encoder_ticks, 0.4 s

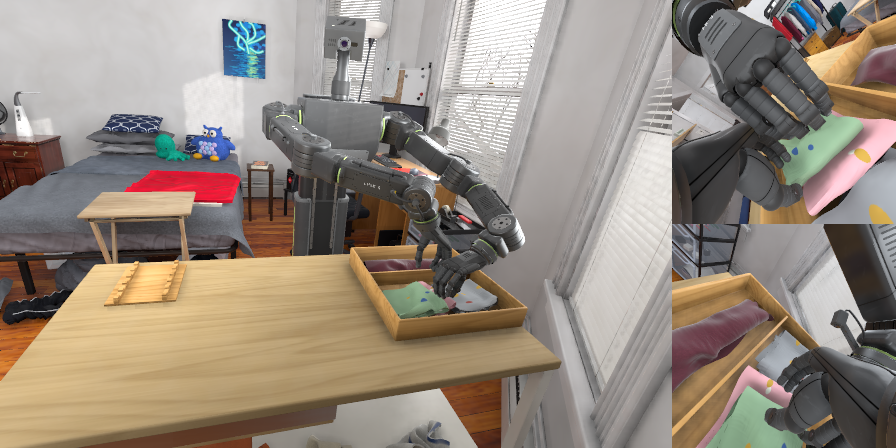R joints 80 -6 -93 50 98 -60 -40, 551 133 102, 4 -19 -98, 0 98 -20, 30, tips 13 18 105, 18 61 105, 4 60 105, -11 60 102, -23 62 91. L joints 67 27 -74 42 124 -67 -94, 629 149 68, 11 -22 -97, 0 97 -22, 28, tips 13 -19 104, 18 -59 105, 4 -60 105, -11 -60 102, -23 -62 91. Torso joints 733. Base. Camera 1226 -319 499, -89 26 -37, 25 96 8
2958,1984,994,2613,3161,1363,1595,30,13,18,105,18,61,105,4,60,105,-11,60,102,-23,62,91,2810,2353,1210,2525,3456,1288,976,28,13,-19,104,18,-59,105,4,-60,105,-11,-60,102,-23,-62,91,733,0,0,2048

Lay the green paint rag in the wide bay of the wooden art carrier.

2949,2014,1006,2646,3166,1383,1589,29,13,18,105,18,61,106,4,60,105,-11,60,102,-23,62,91,2861,2382,1155,2596,3432,1300,1057,28,13,-18,104,18,-59,105,4,-60,105,-11,-60,102,-23,-62,91,733,0,0,2048
